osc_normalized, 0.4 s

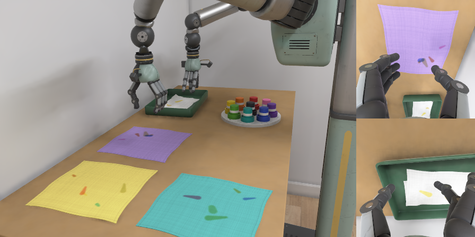R 560 -237 73, -1 0 -100, -16 99 0, 86, tips 0 -55 145, 23 102 129, 0 48 147, -23 102 129. L 511 277 132, 0 1 -100, 100 4 0, 69, tips 0 44 145, 23 -43 146, 0 -42 146, -23 -43 147. Base. Camera -53 1169 443, 42 -84 -33, -90 -44 -4

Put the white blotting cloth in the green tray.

[-0.011, 0.018, -0.026, 0.000, 0.000, 0.000, 0.10, 0.000, 0.060, 0.002, 0.000, 0.000, 0.000, 0.000, -0.090, 0.000, 0.000, 0.000, 0.000, 0.000, 0.000, 0.000, 0.000, 0.000, 0.000, -0.10, 0.000, 0.000, 0.000, 0.000, 0.000, 0.000, 0.000, 0.000, 0.000, 0.000, 0.000, 0.000, 0.000, 0.000, 0.000]
